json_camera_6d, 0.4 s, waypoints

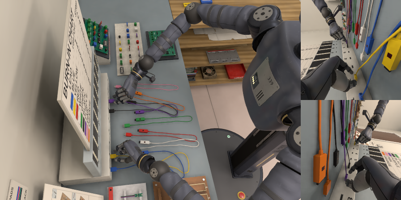R -162 -5 1111, -85 42 31, 16 77 -62, 10, tips 14 30 124, 16 64 126, 6 45 63, -10 43 56, -22 42 51. L -136 223 968, -84 32 44, 12 90 -43, 11, tips 14 -28 125, 15 -62 127, 7 -45 63, -10 -43 56, -22 -42 51. Base. Camera 992, 2 -53 -85
{"right": {"position": [-0.162, -0.005, 1.111], "rotation": [0.497, 0.477, 0.725, 0.158, 0.772, -0.616], "gripper": 0.010, "thumb": [0.014, 0.030, 0.124], "index": [0.016, 0.064, 0.126], "middle": [0.006, 0.045, 0.063], "ring": [-0.010, 0.043, 0.056], "little": [-0.022, 0.042, 0.051]}, "left": {"position": [-0.136, 0.223, 0.968], "rotation": [0.529, 0.306, 0.792, 0.122, 0.896, -0.427], "gripper": 0.011, "thumb": [0.014, -0.028, 0.125], "index": [0.015, -0.062, 0.127], "middle": [0.007, -0.045, 0.063], "ring": [-0.010, -0.043, 0.056], "little": [-0.022, -0.042, 0.051]}, "base": [0.000, 0.000, 0.000]}

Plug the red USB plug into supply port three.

{"right": {"position": [-0.145, -0.057, 1.124], "rotation": [0.533, 0.480, 0.696, 0.054, 0.802, -0.594], "gripper": 0.012, "thumb": [0.015, 0.028, 0.124], "index": [0.016, 0.066, 0.126], "middle": [0.006, 0.043, 0.073], "ring": [-0.010, 0.040, 0.064], "little": [-0.022, 0.040, 0.056]}, "left": {"position": [-0.100, 0.171, 0.983], "rotation": [0.547, 0.393, 0.739, 0.004, 0.882, -0.472], "gripper": 0.012, "thumb": [0.015, -0.027, 0.124], "index": [0.015, -0.066, 0.126], "middle": [0.007, -0.043, 0.073], "ring": [-0.010, -0.041, 0.062], "little": [-0.022, -0.041, 0.058]}, "base": [0.000, 0.000, 0.000]}
